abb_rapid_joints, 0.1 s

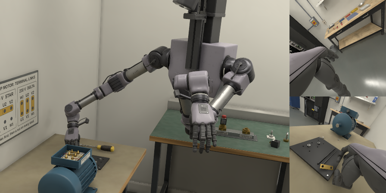R joints -13 56 55 119 -63 -86, 257 -582 30, -5 24 -97, 84 53 9, 11, tips 15 28 108, 22 65 109, 5 44 74, -11 40 66, -27 38 59. L joints 42 -13 102 -36 -110 20, 564 263 422, 0 0 -100, -80 -61 0, 96, tips 15 12 123, 26 -105 124, 5 -106 125, -16 -106 122, -40 -102 103. Torso joints 542. Base. Camera 1650 746 883, -81 -53 -26, -56 83 7
T_ROB_R: MoveAbsJ [-13.2,56.3,55.1,118.9,-63.1,-86.4], vmax, fine, tool0;
T_ROB_R: g_MoveTo 10.9;
T_ROB_R: Set_thumb [15.0,28.3,108.0];
T_ROB_R: Set_index [22.5,64.7,109.3];
T_ROB_R: Set_middle [5.0,43.8,73.9];
T_ROB_R: Set_ring [-11.3,39.6,66.3];
T_ROB_R: Set_little [-27.0,37.5,59.5];
T_ROB_L: MoveAbsJ [41.7,-12.8,102.0,-36.4,-109.6,20.2], vmax, fine, tool0;
T_ROB_L: g_MoveTo 96.0;
T_ROB_L: Set_thumb [15.0,12.0,123.1];
T_ROB_L: Set_index [25.9,-105.4,124.4];
T_ROB_L: Set_middle [5.0,-106.2,125.3];
T_ROB_L: Set_ring [-16.1,-106.3,121.7];
T_ROB_L: Set_little [-39.7,-102.0,103.2];
Set_torso [541.9];
Set_base [0.0,0.0,0.0];

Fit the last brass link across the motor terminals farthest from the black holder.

T_ROB_R: MoveAbsJ [-12.7,55.9,54.8,117.8,-63.4,-86.2], vmax, fine, tool0;
T_ROB_R: g_MoveTo 11.2;
T_ROB_R: Set_thumb [15.1,27.9,107.8];
T_ROB_R: Set_index [22.1,64.7,109.3];
T_ROB_R: Set_middle [5.0,44.0,73.4];
T_ROB_R: Set_ring [-11.5,39.6,65.5];
T_ROB_R: Set_little [-27.3,37.4,58.9];
Set_base [-0.1,0.0,0.0];
